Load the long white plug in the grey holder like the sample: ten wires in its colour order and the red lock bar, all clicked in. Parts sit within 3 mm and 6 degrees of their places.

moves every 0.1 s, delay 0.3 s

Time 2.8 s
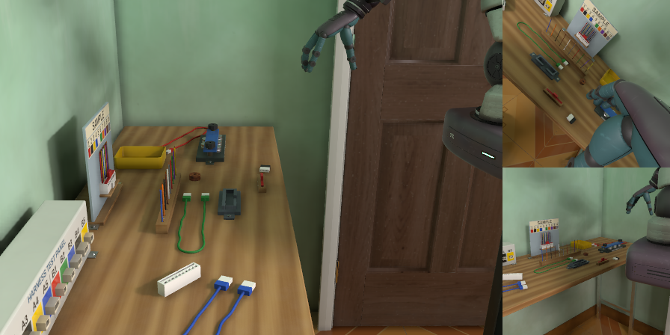C520 R549561598500600500403500476096t515488623i521606624m504606625r487607622l472604602e610462542

hold
Rm500498500
Ri498500500m500481499r500489501l500498501
Ri496500500m500456485r500458494l502476507
Ri495500500m502444462r502436467l506446496
Rm502457456r503447447l507438468
Ri498500500m502481467r502475452l504461454
Rm501495486l501487464
Rm500498493l501500485
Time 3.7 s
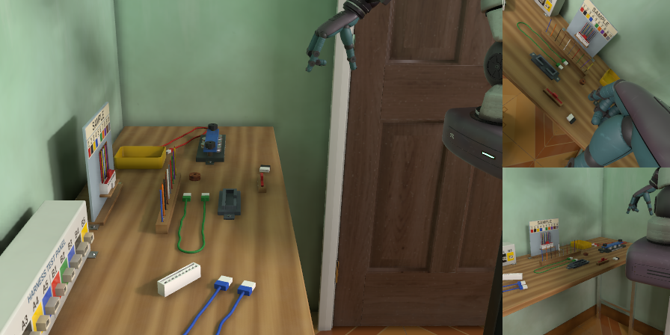C520 R549561598500600500403500476074t515488623i516605624m505548592r489544593l477552599e610462542

Rm500500495r500500498l501500497
Rl501500498 B503497500
B511488500
R499500500l500500498 B521476500
Rl500500498 B530466500
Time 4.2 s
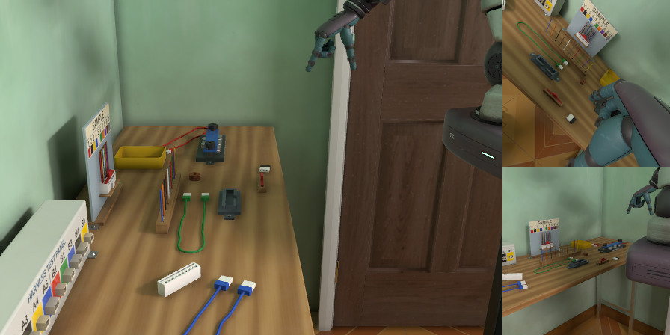C520 R549561598500600500403500476072t515488623i516605624m506544574r490540567l479539563e609462543

B536460499
B538458499
B535460499
B530466500
B522475500
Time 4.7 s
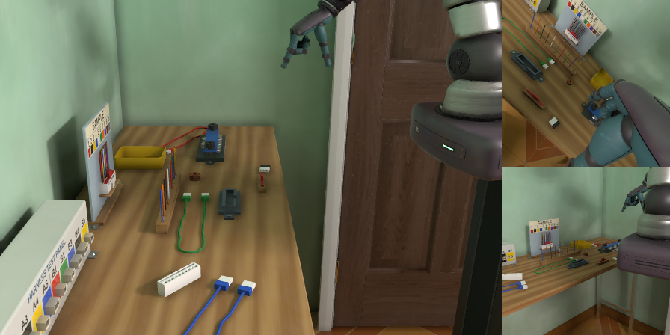C520 R526561613500600500403500477072t515488623i516605624m506544574r490540567l478539560e590462556

B512486500
hold
hold
hold
hold
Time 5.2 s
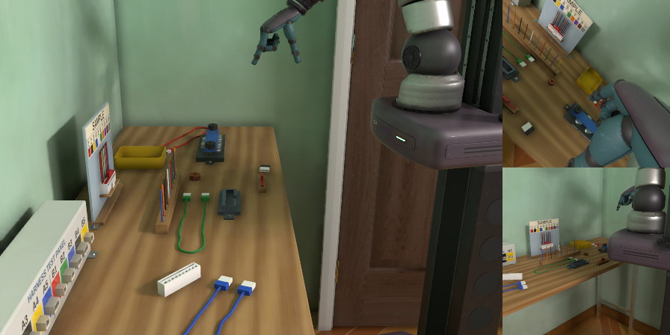C520 R516561621500600500403500477072t515488623i516605624m506544574r490540567l478539560e577462565

R499501501
hold
hold
hold
R497503489500496500500t500511501i499489501
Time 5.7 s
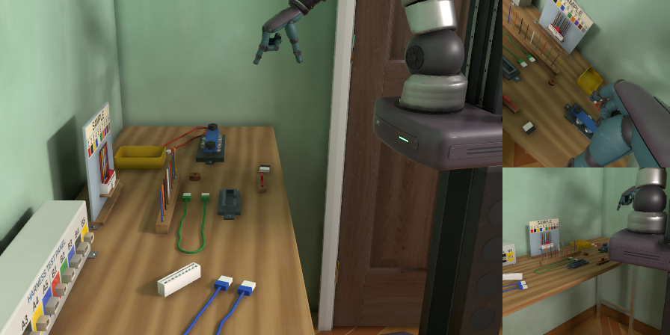C520 R517561620500600500403500477072t515488623i516605624m506544574r490540567l478539560e577462565

R494507477500491500500
R489512462500485500500t500513501i500487501
R485515450500480500500t500510497i500487490
R482519437500475500500t500511491i500487486
R479522428500471500500t501513483i501489483
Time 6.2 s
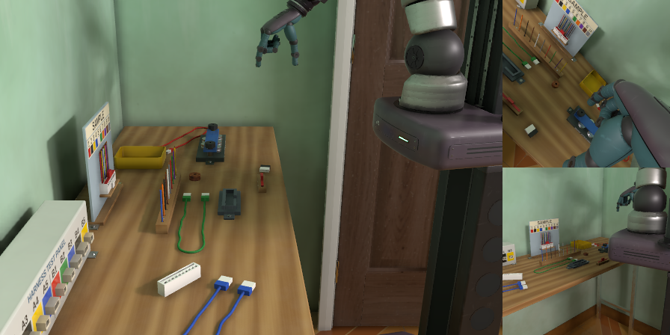C520 R514563613500600500406500467053t515500624i515592625m506544574r490540567l478539560e577462564

R478524423500469500500t501510485i502491490
R477525421500468500500t501511490i502490496
R477525420500467500500t500511496i501490499
R477525419499467500500t501510499i500495500
R477525420499468501500t500502500i500496500
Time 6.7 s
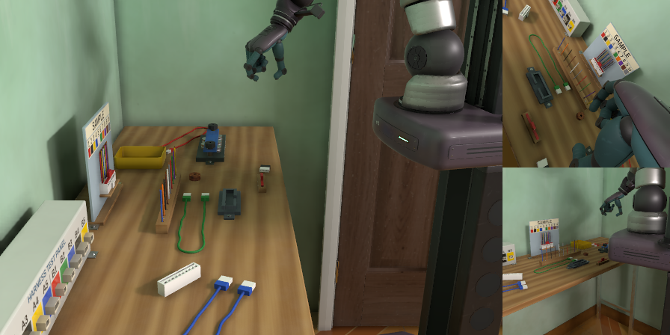C520 R505573584500600500427501432025t517518607i517572608m506544574r490540567l478539560e573462563

R477525420499468501500t500499500
R477525420500468501500t500498500
R477525420500468500500t500503500
R477525420500468500500t500501499i500498499r500500499l501500499
R477525420499468500500t500507498i501492497m500500498r500501498l501500498
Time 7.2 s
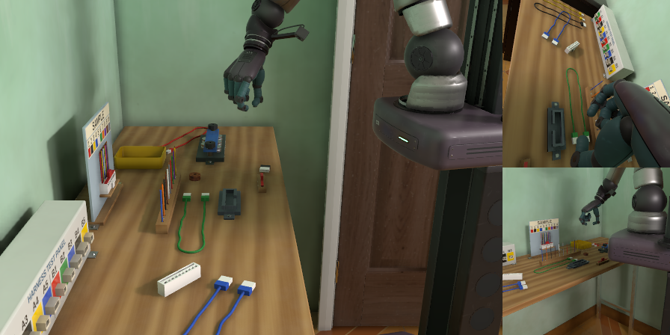C520 R497582555500600500460500408018t517523607i517567608m506544574r490540567l478539560e562466564

R477525420499468501500t500502499i500497499m500499500r500500499l500500499
R477525420499468501500t501508498i501494498m500500498r500501498l500501498
R477525420500468501500t500499501i499505502m500500502r500500501l500500501
R477524420500468500500
R477524420500468500500e448544456
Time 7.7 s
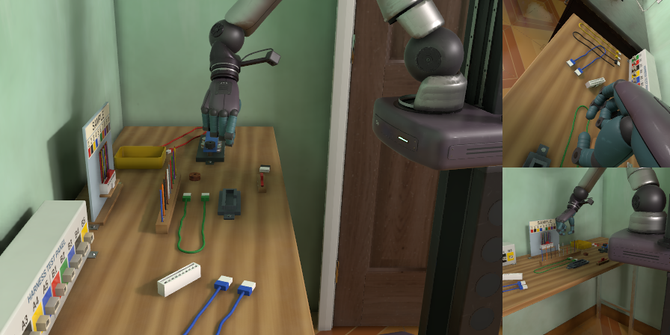C520 R486593520500600500509500400008t517530605i518562606m506543572r490540565l478539558e541477560

R477525420500468500500e452548450
R478525420500468501500e456553444
R478527421499468501500e461559440
R479531426499470501500
R481537433500472500500
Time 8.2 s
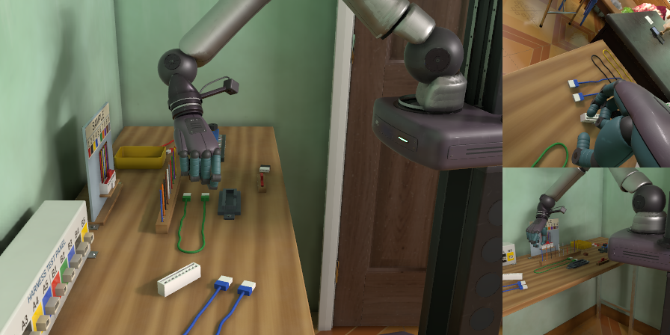C520 R477603491501600500548500412013t517527606i517567608m506543574r490540566l479539560e520495543

R487543451500480500500
R492546469500487501500
R496540486
R498531495
R500518499
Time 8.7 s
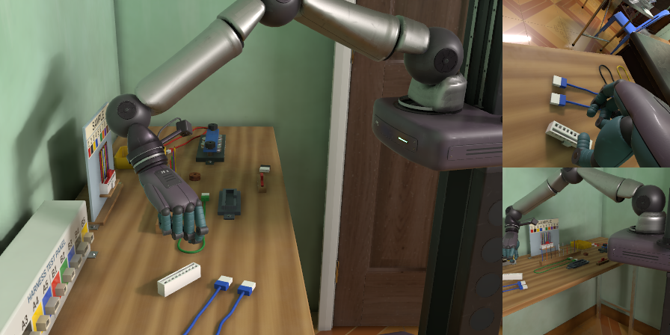C520 R470620465501600500576500434013t517527606i517567608m506543574r490540566l479539560e510521522

hold
hold
hold
hold
hold
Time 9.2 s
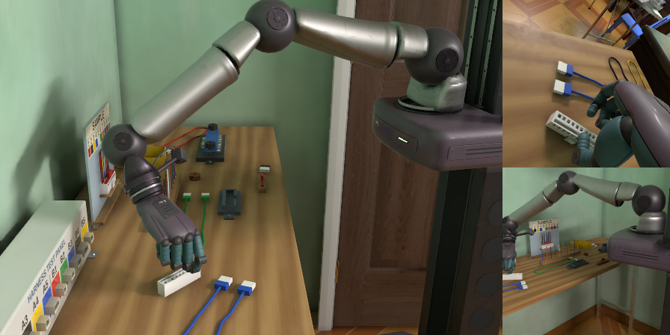C520 R469626464500600500576500435013t517527606i517567608m506543574r490540566l479539560e509528519

hold
R501498502
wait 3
R501503501
R500508501
R499513501500499499500
R499514501
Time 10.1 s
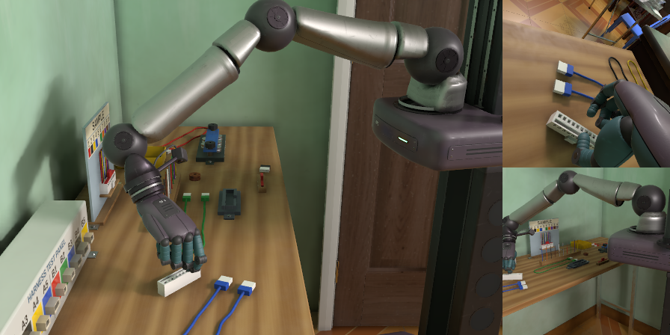C520 R469626464500600500576500435013t517527606i517567608m506543574r490540566l479539560e509527520

R499513501
R500510501
R501507501
hold
hold
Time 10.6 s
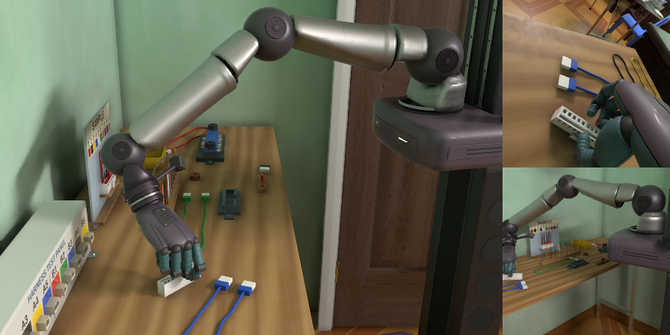C520 R469631464501600500577500436013t517527606i517567608m506543574r490540566l479539560e508533518

Rt501505500i501495500
hold
Ri501495500
Rt500502500i500495500
Rt499500500i500495500
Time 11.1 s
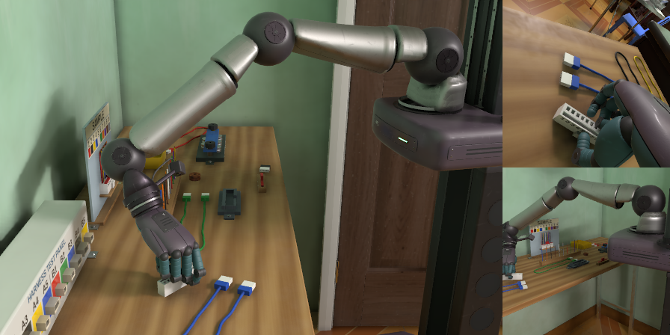C520 R469632464501600500577499436009t518530606i518564608m506543574r490540566l479539560e508534518

Rt500499499i500497498m500500499l500500499
Rt500503498i501496497m500500497r500500497l501500497
Rt501506497i501494496
Ri501495497m500500497r500500497
Rt501507497i502492497m500500497r500500497l501500497
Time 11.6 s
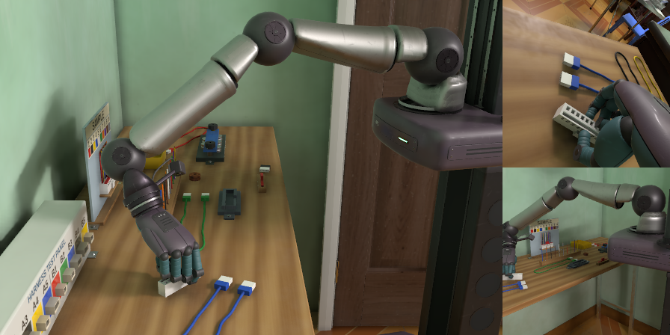C520 R469632464501600500577499436006t517530606i518560608m506543573r490540565l479539559e508534518

Rm500500497
Rm500500497r500500497
Rt500507497m500500497r500500497l500500498
hold
Rm500500497r500501497l500501498
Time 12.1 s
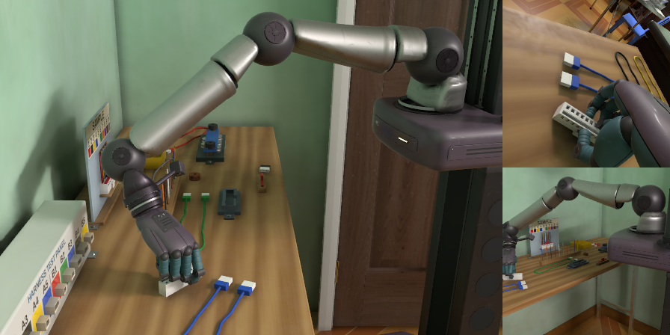C520 R469632464501600500577499436005t518532606i519561608m506544569r490540561l479539555e508534518

R501495501
R501487501m500500497l500501498
R501474501
R501460501m500501498r500501499l500501499
R502452508500505501500
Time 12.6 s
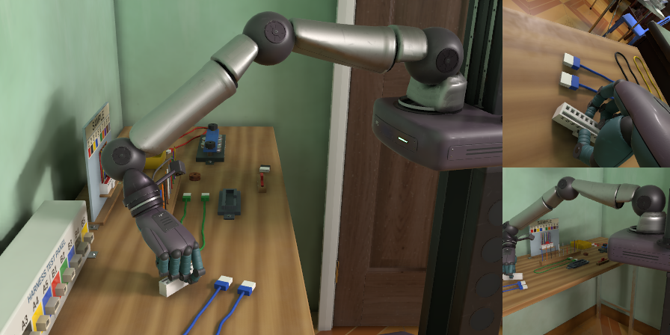C520 R469630464501600500577500436005t518532606i519561608m506544564r490541557l479540552e508533519

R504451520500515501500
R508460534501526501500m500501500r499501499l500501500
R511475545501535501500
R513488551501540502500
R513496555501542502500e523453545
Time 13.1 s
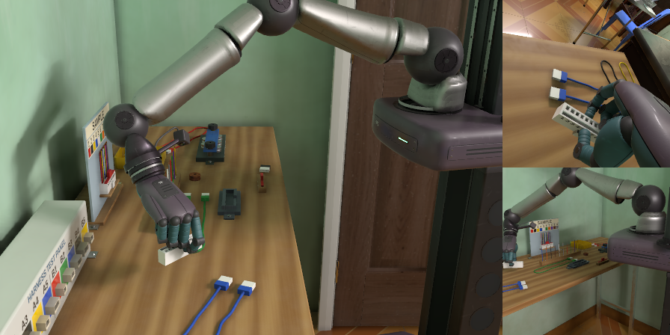C520 R469615469499600500568501427005t518532606i519561608m506545563r490542557l478541551e511515526

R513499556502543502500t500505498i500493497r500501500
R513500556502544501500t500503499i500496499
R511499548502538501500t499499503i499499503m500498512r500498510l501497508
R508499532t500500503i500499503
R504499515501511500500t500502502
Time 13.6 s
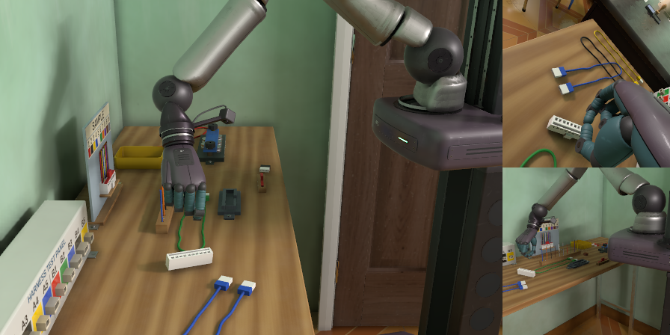C520 R474612492498600503511504401000t518539603i520551605m506545563r490543556l478542551e520495544

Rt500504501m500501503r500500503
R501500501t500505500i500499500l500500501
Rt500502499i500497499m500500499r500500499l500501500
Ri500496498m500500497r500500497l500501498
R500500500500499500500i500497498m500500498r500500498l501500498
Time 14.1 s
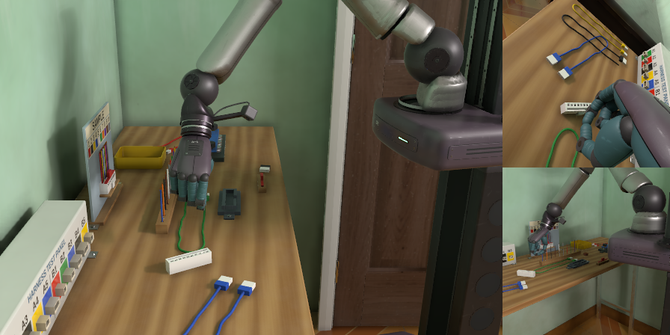C520 R476612498499600505496505400000t517541607i519552609m506544574r490540566l479539559e524491550

R500501497500496500500t500497500i500503499
R499502493499492500500t500491500i499511500m500500501r500500501l500500501
R497504487499487500500t500488500i498515500m500500502r500500502l500500502
R496506482498483499500
R494508478498479499500t500494500i499507500
R494510476498477499500
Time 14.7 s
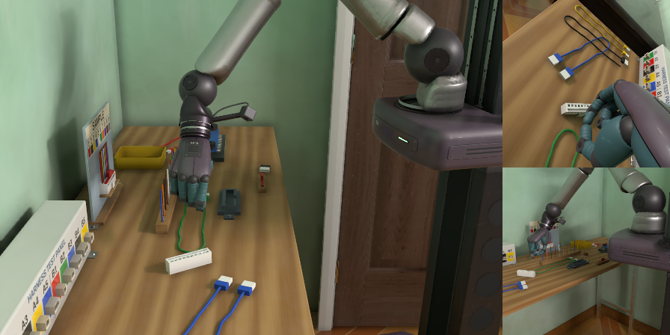C520 R475612497499600504501504400000t517535606i519557608m506544573r490540564l479539558e522493549

R494513475498475499500
R494517476498475499500
R494523477499477499500
R495527481499480499500
R497527487499486499500
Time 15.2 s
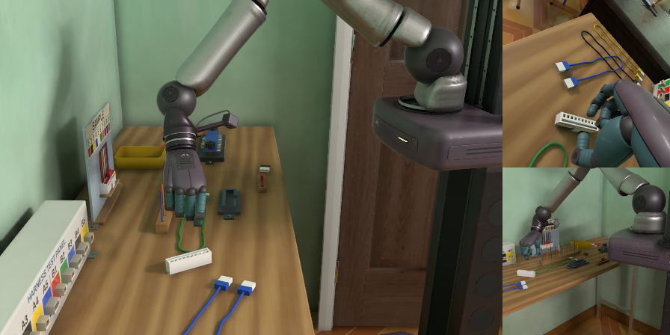C520 R473617486499600501534501406013t517527606i517567608m506544574r490540566l479539559e515504542

R499523493
R500515497
R500507499500499501500
hold
hold
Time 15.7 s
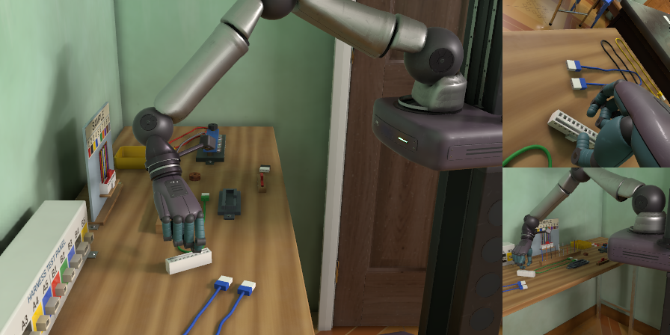C520 R471627481501600500551500414014t517527606i517567608m506544574r490540566l479539559e509516536

hold
R501504500
R500509500
R500513500
R500512501
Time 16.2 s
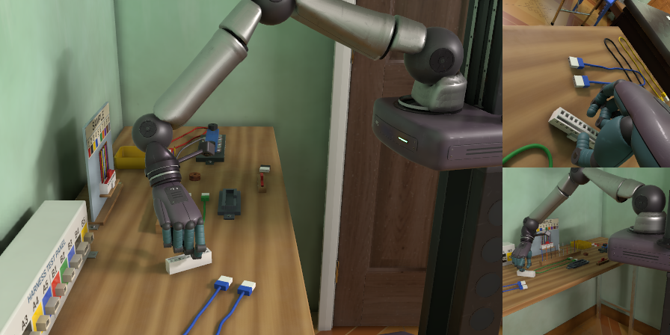C520 R471628480500600500551500414014t517527606i517567608m506544574r490540566l479539559e509517536

R501508501
hold
hold
Rt500505500i500495500
hold
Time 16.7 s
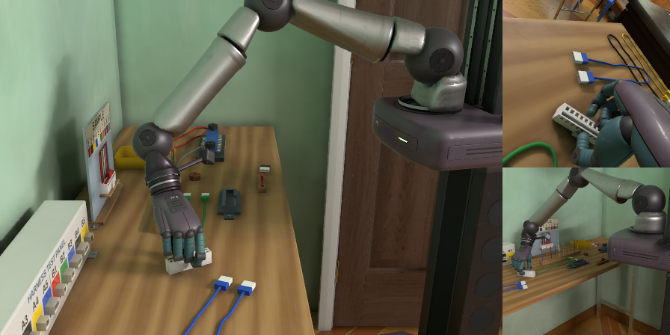C520 R471632480500600500551500414014t517527606i517567608m506544574r490540566l479539559e508520536

Ri500495500
Ri501495500
Ri501495500
Rt500499499i500498499
Rt500502498i500497497m500500498r500500498l500500498
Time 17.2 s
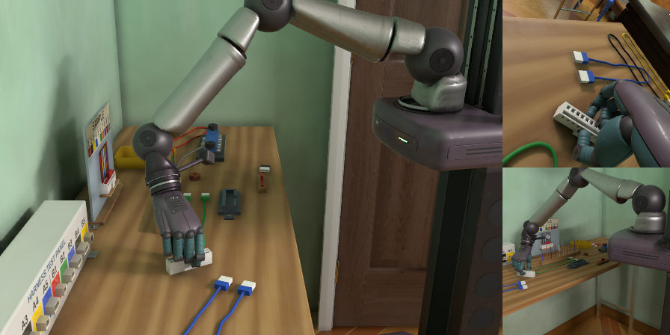C520 R471632480500600500551500414006t517531607i518562608m506544574r490540566l479539559e508520536

Rt501506497i501495496m500500497r500500497
Rt501506497m500500497l501500497
Rt501507497i502492497m500500497r500500497
Rm500500497r500500497l501501497
Rm500500497
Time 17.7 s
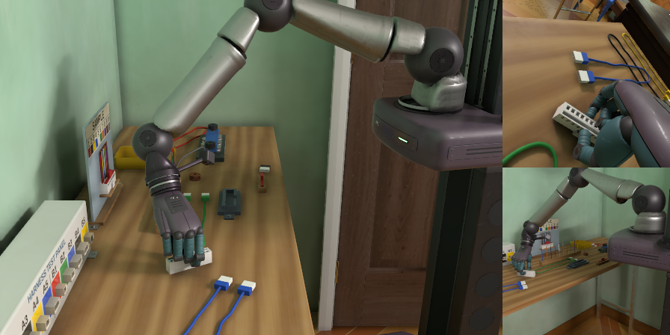C520 R471632480500600500551500414006t518532606i518561607m506544571r490540563l479539557e508520536

Rm500500497r500500497l500500498
Rm500500497r500501497l500500498
hold
R501495500m500500497r500501498l500501498
R501487500
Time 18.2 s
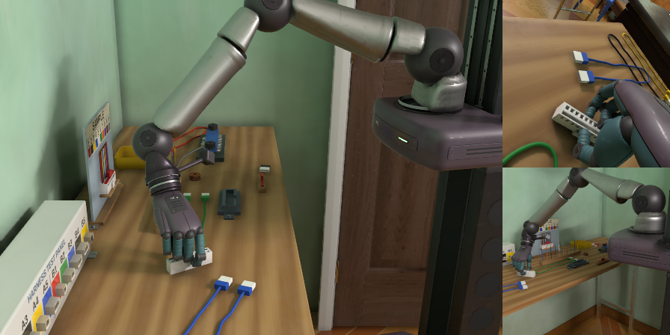C520 R471632480500600500551500414005t518532606i519561608m507544567r490540559l479540554e508520536

R501475502
R501462504500502500500t500506497m500501498r500501499l500501499
R504460513500510500500e514462511
R507466526501522501500
R511478539502532501500r500501499
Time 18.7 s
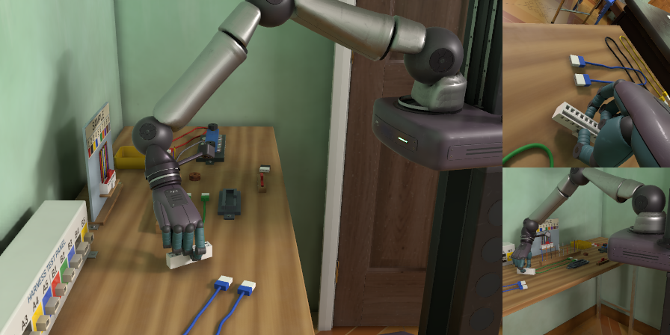C520 R471626481500600500551500414005t518532606i519561608m507544564r490541557l478541552e510515537

R512489548502539501500
R513495551502542501500
R513498552503543501500
R513499552503543501500
R513500552504543501500
